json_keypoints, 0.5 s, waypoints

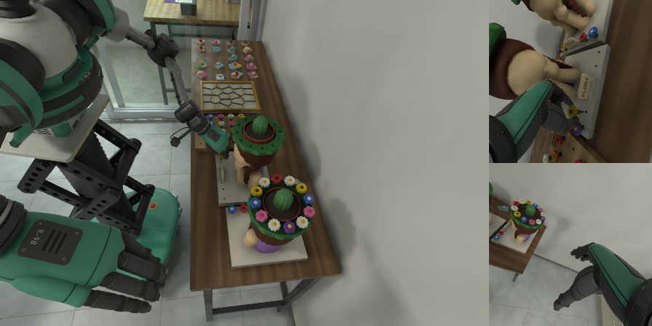R 368 -462 454, 0 0 -100, 100 0 0, 96, tips 15 -12 123, 21 106 124, 4 106 125, -13 107 122, -28 104 102. L 455 78 71, 16 30 -94, -87 49 0, 11, tips 14 -27 124, 15 -64 125, 7 -44 64, -10 -41 57, -22 -41 51. Base. Camera 510 -557 814, 4 63 -77, 99 6 10
{"right": {"points": [367.6, -461.7, 574.1, 309.5, -461.6, 454.1, 425.5, -461.6, 454.0], "thumb": [15.0, -12.0, 123.1], "index": [21.1, 105.6, 124.2], "middle": [4.0, 106.3, 125.3], "ring": [-12.5, 106.7, 121.6], "little": [-28.1, 104.4, 102.2]}, "left": {"points": [436.1, 42.2, 183.9, 441.6, 85.3, 71.0, 469.0, 70.0, 70.8], "thumb": [14.4, -27.3, 123.9], "index": [15.2, -63.7, 125.0], "middle": [6.8, -43.7, 63.6], "ring": [-9.8, -41.3, 56.9], "little": [-21.6, -41.0, 51.4]}, "base": [0.0, 0.0, 0.000]}

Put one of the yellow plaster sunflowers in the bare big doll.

{"right": {"points": [367.4, -461.6, 574.3, 309.4, -461.5, 454.3, 425.4, -461.4, 454.3]}, "left": {"points": [435.7, 43.3, 179.6, 446.6, 83.3, 66.6, 464.0, 73.5, 66.6], "thumb": [15.8, -41.6, 120.1], "index": [17.2, -50.6, 121.0], "middle": [6.8, -44.7, 62.6], "ring": [-9.8, -42.3, 55.9], "little": [-21.6, -42.0, 50.4]}, "base": [0.1, -0.2, 0.000]}
